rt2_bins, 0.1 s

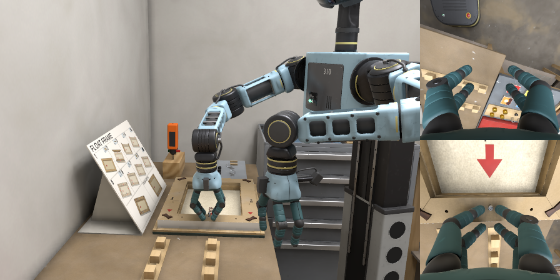R 457 -3 40, -5 0 -100, -96 29 5, 16, tips 19 -16 131, 19 16 132, -19 15 131, -19 -15 131. L 391 337 136, 0 0 -100, 0 100 0, 59, tips 18 38 131, 19 -38 131, -19 -38 131, -19 38 131. Base. Camera 716 1031 503, -24 -95 -22, -97 24 1

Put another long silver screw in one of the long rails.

0 128 127 133 128 128 128 218 128 128 128 128 128 128 128 128 128 128 128 128 128 128 128 128 128 128 119 128 128 128 128 128 128 128 128 128 128 128 128 128 128 128
